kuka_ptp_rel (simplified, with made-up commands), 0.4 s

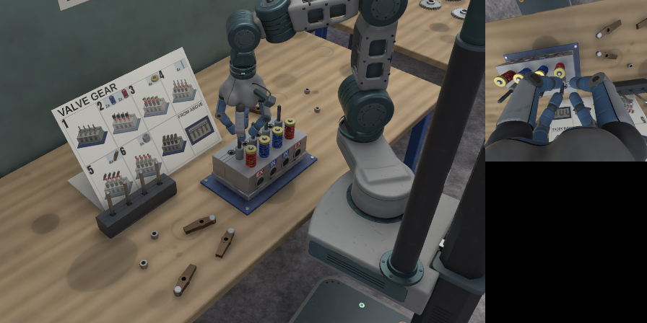R joints 44 -84 -5 115 0 70 12, 404 76 219, 1 0 -100, 88 47 1, 25, tips 0 -22 157, 22 0 158, 0 22 158, -22 0 158. Torso joints 587. Base. Camera -172 883 996, 43 -61 -67, -82 -58 -1

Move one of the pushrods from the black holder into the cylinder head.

PTP_REL {A1 -5.17, A2 6.17, A3 14.19, A4 -22.84, A5 -0.80, A6 8.86, A7 28.41}
GRIP(25.3)
